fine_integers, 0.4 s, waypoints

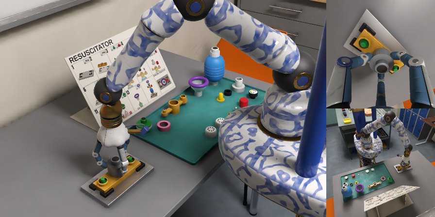R 429 325 69, 1 1 -100, -21 98 1, 48, tips 0 -29 145, 29 17 146, -28 18 146. Base. Camera -248 896 833, 54 -64 -55, -78 -63 -3
42948,32464,6869,-3286,31157,200,4783,0,-2935,14545,2890,1710,14576,-2767,1765,14593,0,0,0

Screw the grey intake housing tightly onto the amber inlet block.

42730,32432,6521,10582,29506,261,3325,0,242,12858,-1271,-546,11844,1386,-504,11788,0,0,0
